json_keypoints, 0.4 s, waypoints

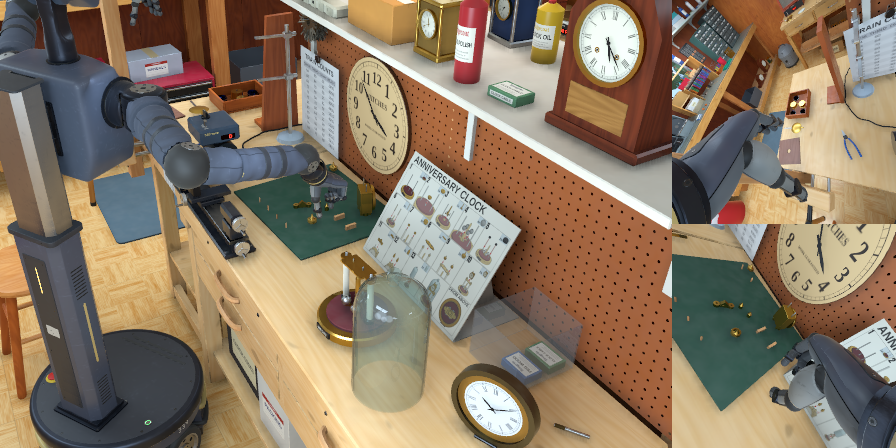R 269 -606 141, 1 -1 -100, 100 -9 1, 23, tips 15 21 124, 15 74 126, 6 43 74, -9 40 66, -21 39 59. L 540 175 456, 0 0 -100, -100 0 0, 96, tips 15 12 123, 21 -106 124, 4 -106 125, -13 -107 122, -28 -104 102. Base. Camera -1114 -1381 1111, 74 40 -54, 48 -88 0
{"right": {"points": [267.9, -604.9, 260.8, 247.2, -604.2, 140.7, 290.0, -608.1, 141.0], "thumb": [15.1, 20.5, 124.4], "index": [15.3, 73.6, 125.7], "middle": [5.9, 43.3, 74.1], "ring": [-9.4, 40.1, 65.9], "little": [-21.0, 38.6, 59.1]}, "left": {"points": [540.4, 175.3, 576.4, 482.4, 175.3, 456.4, 598.4, 175.3, 456.4], "thumb": [15.1, 12.0, 123.1], "index": [21.1, -105.7, 124.2], "middle": [4.0, -106.2, 125.3], "ring": [-12.5, -106.9, 121.5], "little": [-28.1, -104.4, 102.2]}, "base": [0.0, 0.0, 0.000]}

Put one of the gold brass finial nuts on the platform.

{"right": {"points": [372.0, -505.4, 190.6, 350.9, -508.7, 70.6, 393.5, -503.4, 70.6], "thumb": [15.2, 20.3, 124.4], "index": [15.2, 73.3, 125.1], "middle": [5.8, 43.4, 74.1], "ring": [-9.6, 40.2, 65.6], "little": [-20.7, 38.6, 59.1]}, "left": {"points": [540.6, 175.6, 576.3, 482.6, 175.5, 456.3, 598.6, 175.5, 456.3]}}
